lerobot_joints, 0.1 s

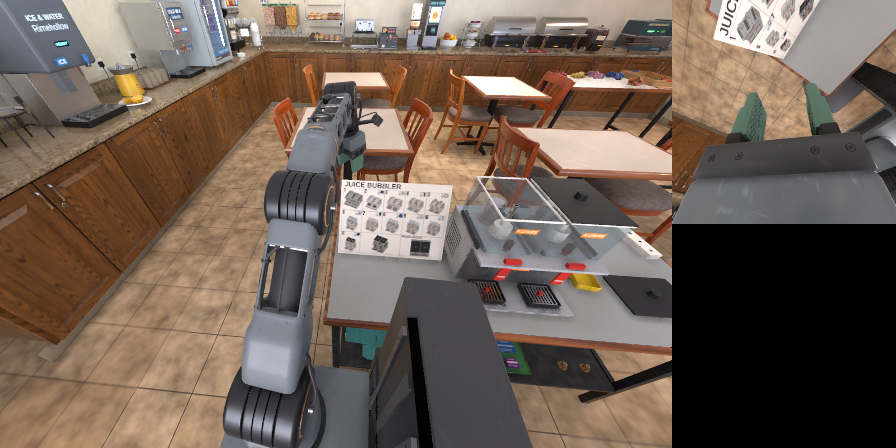R joints 95 38 48 -8 85 -140, -13 -579 1163, -15 -15 -98, -71 70 0, 50. Torso joints 495. Base. Head -83 43. Camera -49 84 1529, 9 -73 -68, -99 -12 0
{"j1.pos": 94.8, "j2.pos": 37.8, "j3.pos": 47.6, "j4.pos": -7.6, "j5.pos": 85.2, "j6.pos": -140.4, "grip.pos": 53, "t1.pos": 495.4, "forward.pos": 0.0, "left.pos": 0.0, "turn_left.pos": 0.0, "pan.pos": -83.1, "tilt.pos": 43.0}

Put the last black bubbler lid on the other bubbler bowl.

{"j1.pos": 94.9, "j2.pos": 37.9, "j3.pos": 47.6, "j4.pos": -7.5, "j5.pos": 85.2, "j6.pos": -140.5, "grip.pos": 53, "t1.pos": 495.4, "forward.pos": -14.8, "left.pos": 0.0, "turn_left.pos": 0.2, "pan.pos": -83.1, "tilt.pos": 43.0}
